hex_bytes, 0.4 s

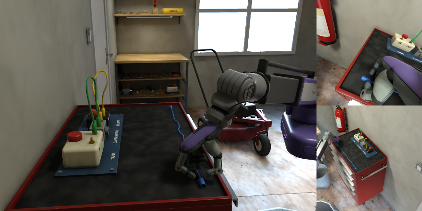R 98 351 528, 15 95 -29, -99 16 0, 8, tips 18 29 104, 18 67 105, 6 36 86, -9 32 79, -19 33 71. Camera 363, 0 31 95, 100 1 0

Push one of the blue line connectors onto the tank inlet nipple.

80280589E800800800FA58078467FC80E7C27F3800800800800800800800800800
